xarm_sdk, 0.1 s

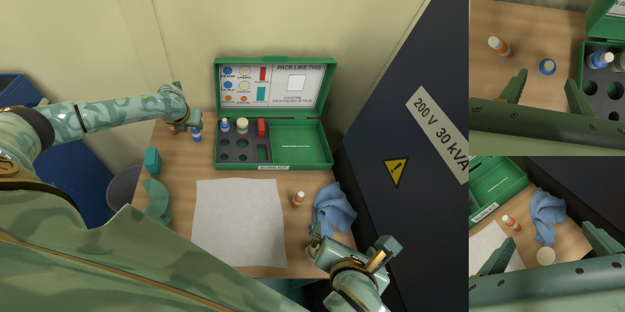R 336 -121 158, 74 -1 -67, -1 -100 0, 110. L 496 425 111, 44 17 -88, 35 -94 0, 62. Base. Head 29 54. Camera 105 35 662, 51 28 -81, 48 -88 0
right.set_servo_cartesian([336.1, -120.6, 157.9, -179.8, -47.9, -0.8])
right.set_gripper_position(850)
left.set_servo_cartesian([496.0, 425.1, 110.5, -179.7, -28.2, 20.4])
left.set_gripper_position(478)
base.move(0.0, 0.0, 0.0)
head.move(28.7, 54.3)

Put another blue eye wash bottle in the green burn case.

right.set_servo_cartesian([336.1, -120.7, 157.9, -179.8, -47.9, -0.8])
left.set_servo_cartesian([497.2, 425.3, 107.6, -179.7, -28.2, 20.3])
base.move(0.1, 0.0, 0.0)
head.move(28.5, 54.4)
